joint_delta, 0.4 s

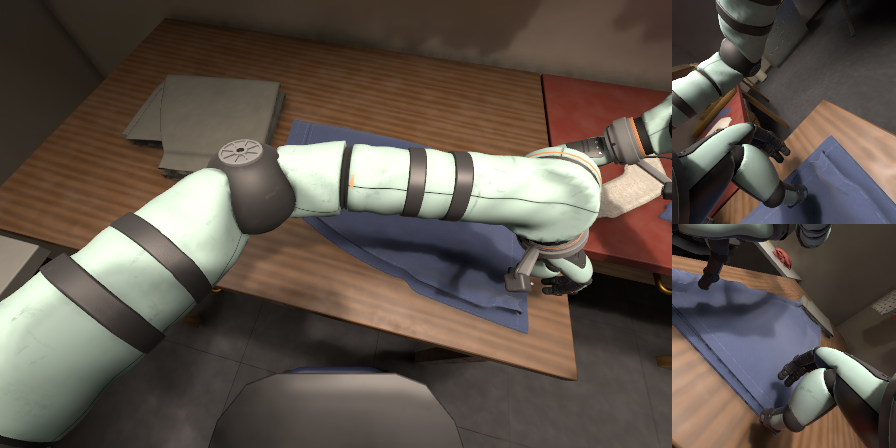R joints 32 64 0 98 131 -103 -23, 499 -341 804, 1 4 -100, 25 97 4, 41, tips 13 13 104, 18 66 106, 3 66 105. L joints 100 -5 -71 74 100 -68 11, 333 -289 804, 1 4 -100, 25 97 4, 41, tips 13 -13 104, 18 -66 106, 3 -66 106. Torso joints 129. Base. Head 0 46. Camera 217 -3 1212, 46 0 -89, 0 -100 0

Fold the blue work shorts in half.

R490471503478482509468501t500500500i500500500m500500500 L519489455470520535477501t500501500i500500500m500499500 B500500500 E500499
